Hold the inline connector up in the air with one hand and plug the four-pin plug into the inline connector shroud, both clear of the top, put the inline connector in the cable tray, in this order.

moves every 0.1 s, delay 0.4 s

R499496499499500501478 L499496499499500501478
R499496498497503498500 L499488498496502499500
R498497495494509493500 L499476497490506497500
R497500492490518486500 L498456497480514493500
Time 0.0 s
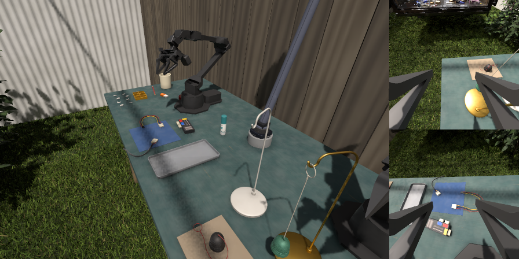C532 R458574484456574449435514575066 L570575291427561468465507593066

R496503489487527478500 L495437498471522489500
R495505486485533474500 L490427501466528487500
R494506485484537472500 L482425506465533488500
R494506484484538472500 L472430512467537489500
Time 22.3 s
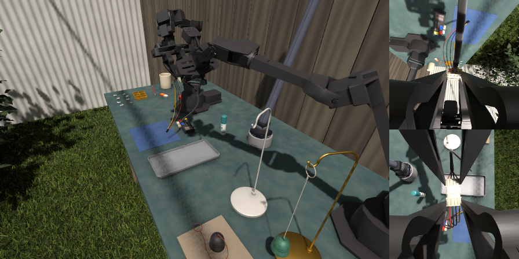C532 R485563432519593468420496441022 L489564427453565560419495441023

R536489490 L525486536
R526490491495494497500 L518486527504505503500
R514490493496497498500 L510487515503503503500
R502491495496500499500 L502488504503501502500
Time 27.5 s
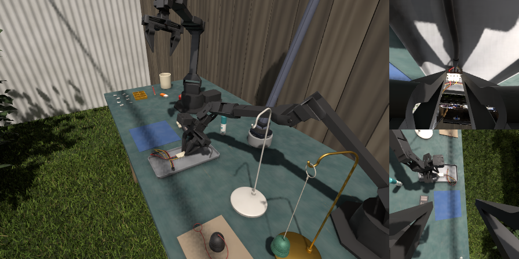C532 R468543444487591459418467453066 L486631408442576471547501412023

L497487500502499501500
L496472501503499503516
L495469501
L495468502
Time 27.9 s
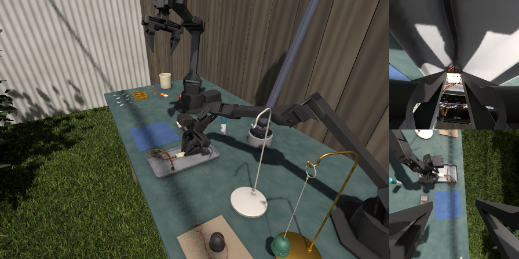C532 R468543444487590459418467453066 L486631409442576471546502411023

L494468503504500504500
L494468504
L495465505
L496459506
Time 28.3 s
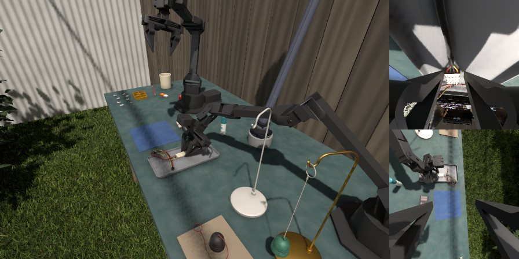C532 R468543444487590459418467453066 L486631408443576470547501412035

L497450506
L497440506504500505528
L499429506
L500423505
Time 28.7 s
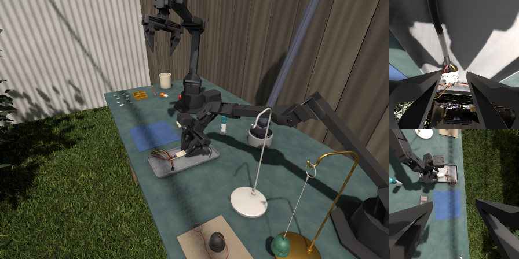C532 R468543444487590459418467453066 L486630408443577470547500412039

L500430504
L499445504
hold
hold
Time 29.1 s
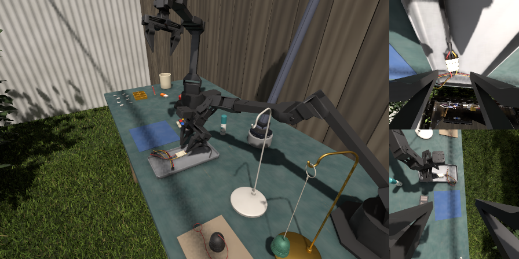C532 R468543444487590459418467453066 L486622409443576470547500412054

L499471503504501504500
hold
hold
L504459498506503501500
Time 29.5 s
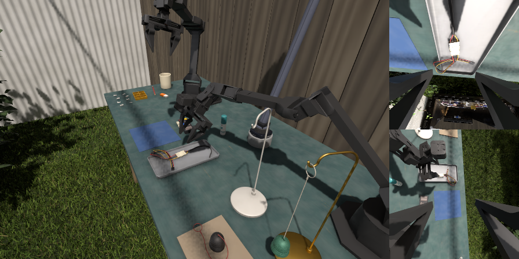C532 R468543444487590459418467453066 L487612409443576470547501412066

L511446494508506498500
L518435489510510493500
L522434485511511490500
L522444486510510490500
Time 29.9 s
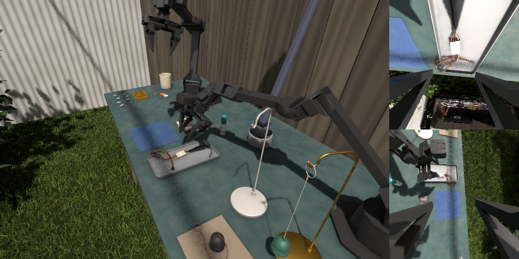C532 R468543444487590459418467453066 L487611409442576471547502412066

L519455488508508492500
L513466494506505496500
hold
hold
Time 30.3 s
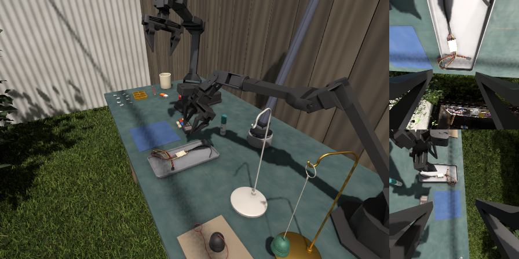C532 R468543444487590459418467453066 L492600407448583481538502407066

hold
hold
L501479498
hold
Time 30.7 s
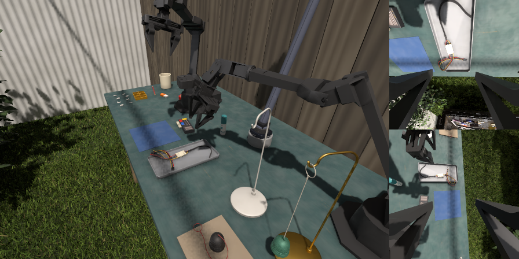C532 R468543444487590459418467453066 L496594404455589488532503405066

hold
hold
hold
hold
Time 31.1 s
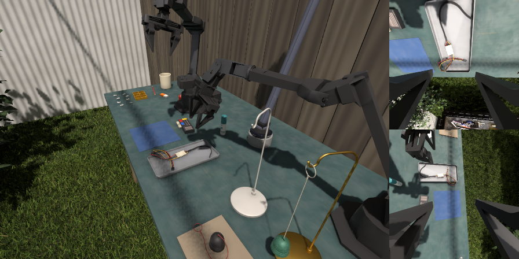C532 R468543444487590459418467453066 L496594404455589488532504405066

hold
hold
hold
hold
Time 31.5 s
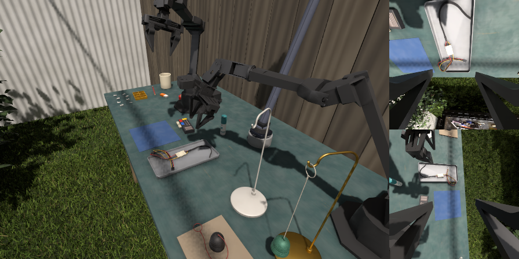C532 R468543444487590459418467453066 L497594404455589488532503405066

done
